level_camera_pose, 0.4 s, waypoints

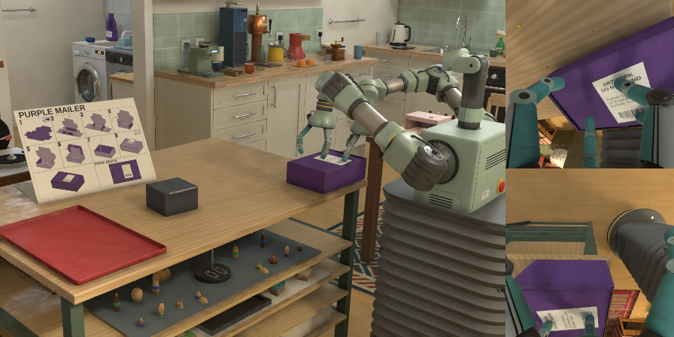R 412 629 2166, 0 100 1, 31 1 -95, 142, tips 0 -108 127, 93 53 131, -96 55 128. L 238 595 2091, -14 97 -17, 59 22 77, 83, tips 0 49 146, 44 -25 147, -43 -25 147. Base. Camera 1587, 1 30 95, 100 -3 0
R603657792500600501531501405142t500500500i500500500m500500500 L559649773486597483559522577083t500500500i500500500m500500500 B500500500

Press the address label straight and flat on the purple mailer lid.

R601658789502600502531502405142t500499499i503501497 L560651773485597481559524577092t500512501
